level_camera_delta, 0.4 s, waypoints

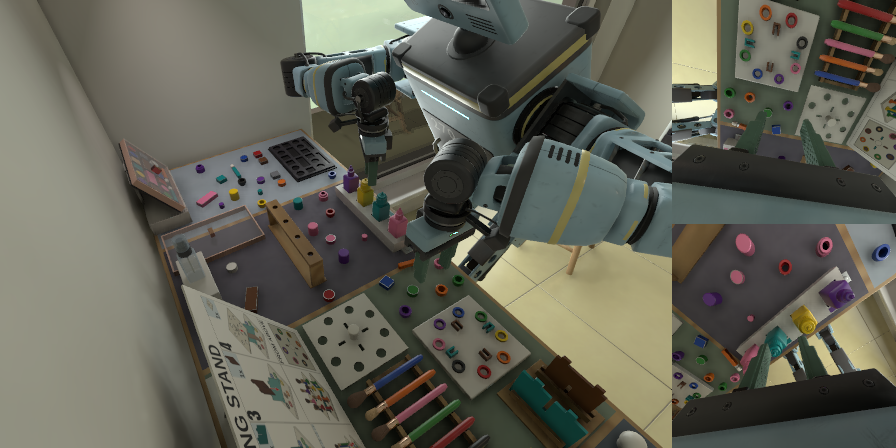R 70 517 729, 0 100 -1, -8 1 100, 39. L 156 494 408, 0 100 0, -85 0 -52, 48. Base. Camera 666, -2 68 73, 100 3 0

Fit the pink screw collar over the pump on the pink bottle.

R463502527501409501500 L500500500 B500500500
